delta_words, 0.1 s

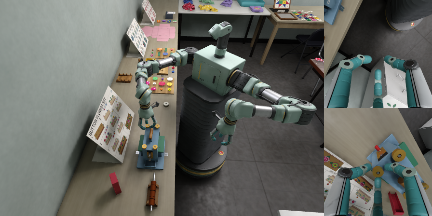R -88 894 756, 4 100 -9, 22 -9 -97, 36, tips 0 -26 147, 23 12 147, -22 12 146. L 305 821 602, -9 100 4, 45 1 89, 36, tips 0 26 147, 22 -13 146, -23 -13 147. Base. Camera 1056, 0 70 71, 100 0 0

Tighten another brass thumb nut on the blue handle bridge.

R up 16 open 1i500500500m500500500 L right 0 close 1t500500500i500500500m500500500 B500500500
